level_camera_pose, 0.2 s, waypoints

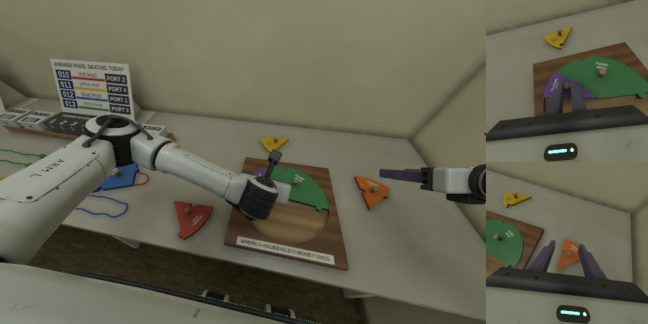R 437 362 283, 0 73 68, 100 0 0, 60. L 83 454 327, 21 71 68, 96 0 -30, 16. Base. Head 10 48. Camera 1289, 0 74 67, 100 0 0
R609591321500573568600500500060 L521614332521571568596500470016 B500500500 E500500

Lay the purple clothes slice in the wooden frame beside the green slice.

L521615332521571567595500470000
